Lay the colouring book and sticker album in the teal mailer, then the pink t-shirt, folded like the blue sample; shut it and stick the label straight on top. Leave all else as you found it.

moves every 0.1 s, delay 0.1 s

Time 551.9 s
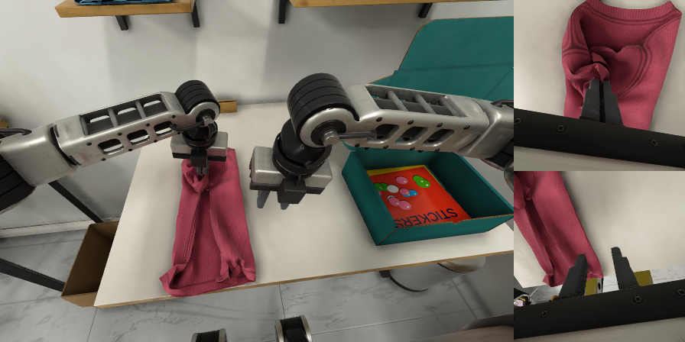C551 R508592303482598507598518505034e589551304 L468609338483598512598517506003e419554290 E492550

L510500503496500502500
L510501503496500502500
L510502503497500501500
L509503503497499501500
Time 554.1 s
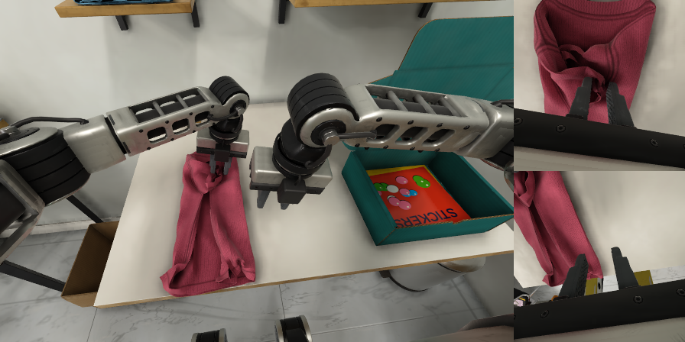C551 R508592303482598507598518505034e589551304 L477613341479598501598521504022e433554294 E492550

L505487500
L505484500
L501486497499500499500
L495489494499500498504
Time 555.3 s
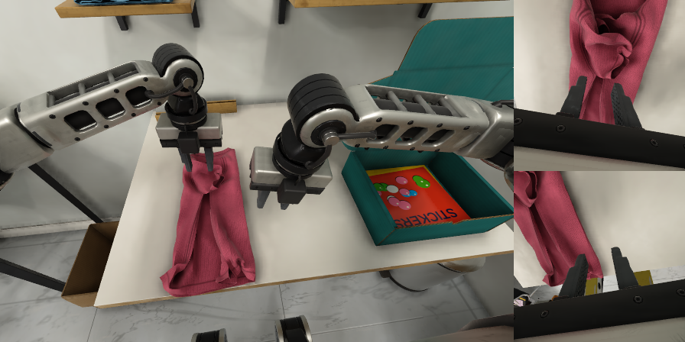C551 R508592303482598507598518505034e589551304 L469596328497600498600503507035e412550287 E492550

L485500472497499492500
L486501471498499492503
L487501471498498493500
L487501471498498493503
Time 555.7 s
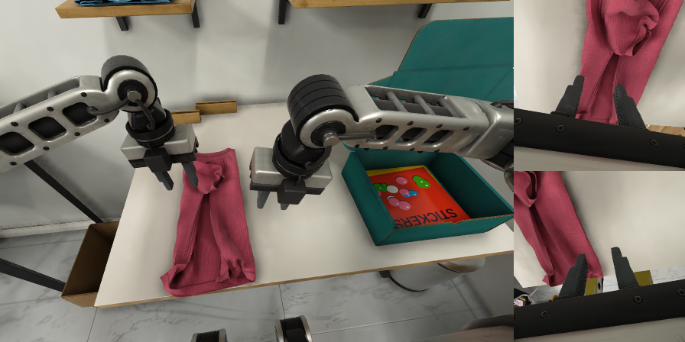C551 R508592303482598507598518505034e589551304 L462596315511599495599490509042e398552277 E492550

L488501470498498493500
L490501469498498493504
L491501469498499492500
L492502469498499492500
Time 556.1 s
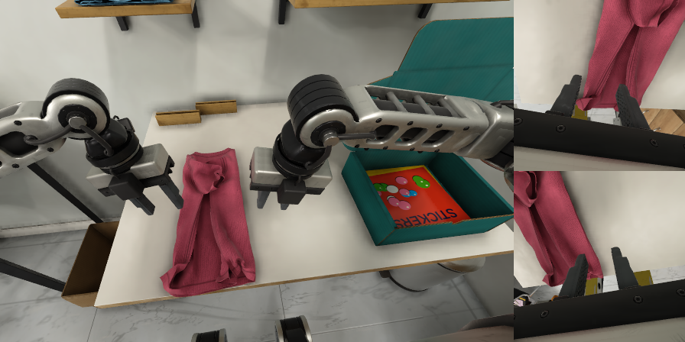C551 R508592303482598507598518505034e589551304 L457596302522597493597479513049e387553264 E492550

L496503468498498492500
L499504468498498491500
L501509471498498492500
L503515474499499494500
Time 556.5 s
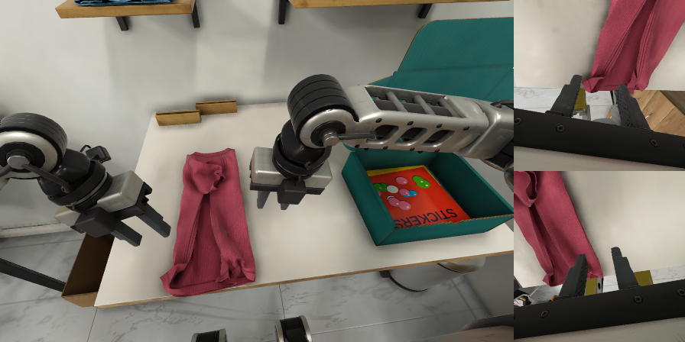C551 R508592303482598507598518505034e589551304 L455597287534594491593467516049e379552248 E492550

L503521477499500495500
L503524482500500496500
L502524489500499497500
L502521495
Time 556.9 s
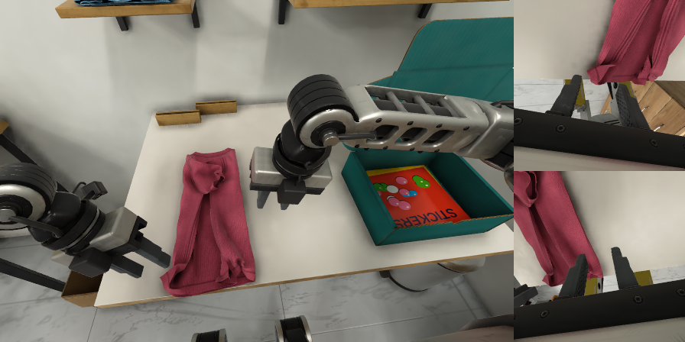C551 R508592303482598507598518505034e589551304 L456606277542590491590460517049e376552239 E492550

L503517498500500499500
L503513500
L504507500
L506502500
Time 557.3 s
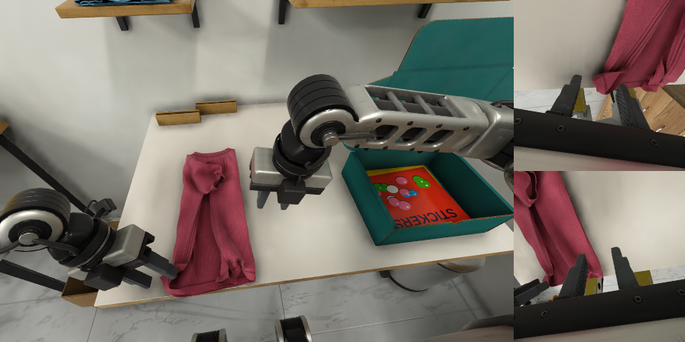C551 R508592303482598507598518505034e589551304 L457614276544590491589458518049e377554237 E492550

L508500501
L510499502
L512498502
L513497501
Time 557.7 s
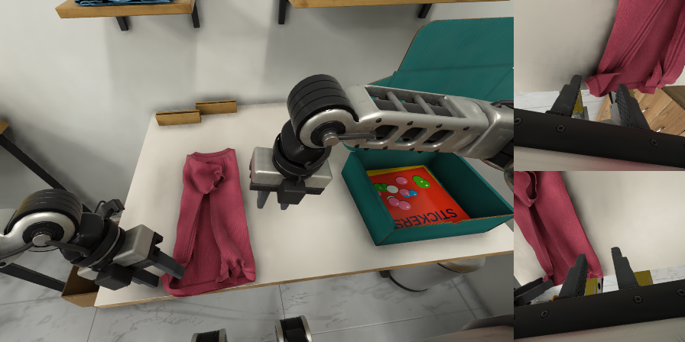C551 R508592303482598507598518505034e589551304 L461614276544590491589458518049e378557240 E492550

L513495501
L513494502
L514494502
L514495502
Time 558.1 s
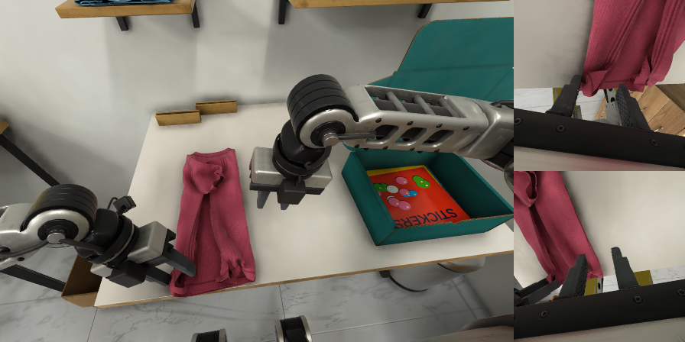C551 R508592303482598507598518505034e589551304 L467612277544590491589458518049e381560245 E492550

L514497502
L514498502e508505514
L514499502
L514498502
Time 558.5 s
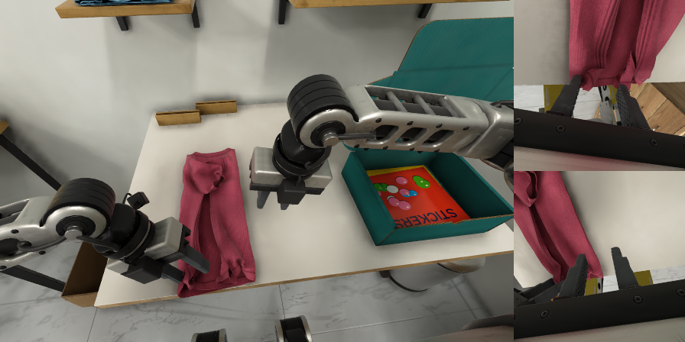C551 R508592303482598507598518505034e589551304 L473611278543590491589458518049e385563251 E492550

L512495501
L509492501
L505489502
L501487503
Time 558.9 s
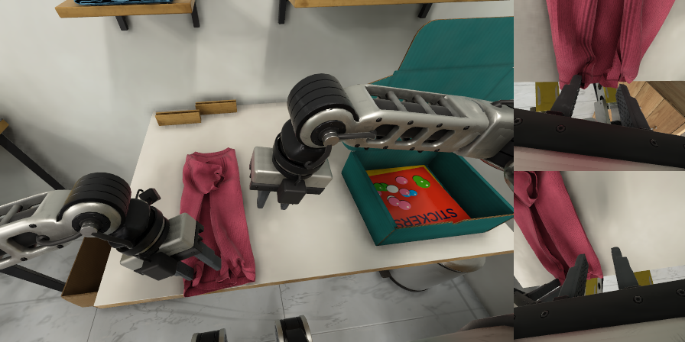C551 R508592303482598507598518505034e589551304 L478609279543590491589458518049e388565256 E492550

L499486504
L498487504
L497488503
L497489502
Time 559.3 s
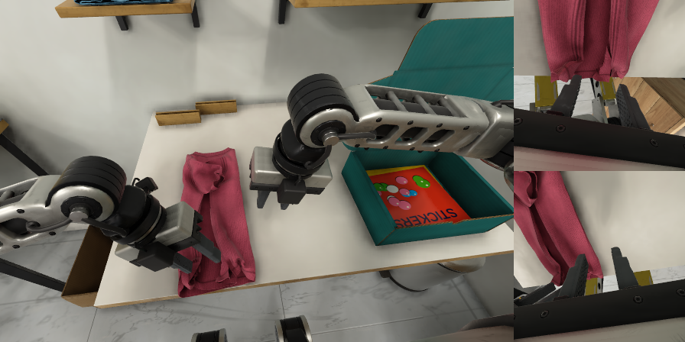C551 R508592303482598507598518505034e589551304 L478603280543590491589458518049e388563258 E492550

L498492502
L498494502
hold
hold
